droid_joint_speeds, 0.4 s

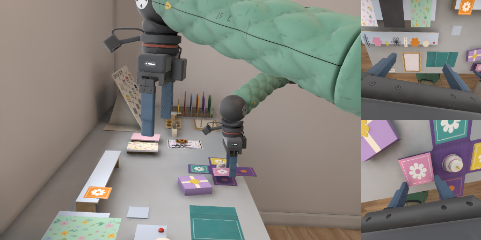R joints 111 42 -110 114 -76 80 -125, 690 -138 42, -6 -1 -100, 22 -98 0, 62. L joints 125 47 -106 86 112 -102 37, 816 351 324, 0 0 -100, 0 -100 0, 110. Torso joints 477. Base. Camera 660 925 490, 19 -95 -27, -98 -21 6

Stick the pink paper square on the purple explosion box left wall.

[-0.03, 0.02, -0.07, 0.07, -0.08, -0.10, 0.04, 0.30, 0.00, 0.00, 0.00, 0.00, 0.00, 0.00, 0.00, 0.00, -0.001, 0.000, 0.000, 0.000]
